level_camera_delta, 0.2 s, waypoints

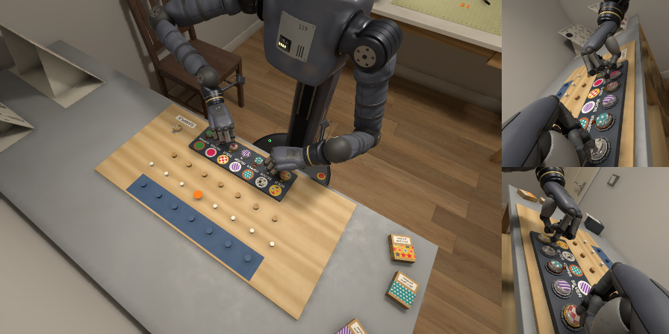R -60 715 562, 18 94 -29, 25 -33 -91, 0, tips 21 44 80, 17 46 124, 6 44 75, -10 40 66, -22 38 60. L 74 715 468, -32 94 12, 94 33 -6, 0, tips 21 -44 80, 18 -46 124, 6 -44 75, -10 -40 66, -22 -39 60. Base. Camera 1582, 0 84 54, 100 -1 0

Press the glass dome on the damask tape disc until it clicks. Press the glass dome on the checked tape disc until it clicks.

R482492513500500500500t501501500i500501500m500500501r500500501l500500500 L482492513500500500500t500500500i500499500m500500500r500500500l500500500 B500500500
